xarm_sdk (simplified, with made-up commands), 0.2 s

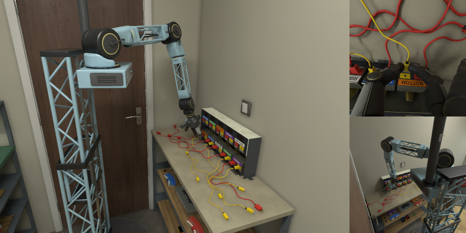R 617 337 70, 36 12 -93, -31 95 0, 7, tips 0 -20 176, 30 126 156, 0 10 176, -30 126 156. Base. Camera 285 -1076 737, 11 94 -34, 99 -11 2
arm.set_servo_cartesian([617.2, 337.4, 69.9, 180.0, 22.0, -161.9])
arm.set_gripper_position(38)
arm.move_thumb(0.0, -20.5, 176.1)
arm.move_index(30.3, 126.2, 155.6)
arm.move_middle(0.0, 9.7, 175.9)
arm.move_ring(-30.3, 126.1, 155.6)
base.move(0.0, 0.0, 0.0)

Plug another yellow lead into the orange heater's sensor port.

arm.set_servo_cartesian([620.9, 338.2, 68.4, 180.0, 22.2, -161.6])
arm.set_gripper_position(0)
arm.move_thumb(0.0, -0.3, 167.6)
arm.move_index(30.3, 125.5, 156.2)
arm.move_middle(0.0, -22.2, 156.8)
arm.move_ring(-30.3, 126.3, 155.4)
base.move(-0.1, 0.0, 0.0)
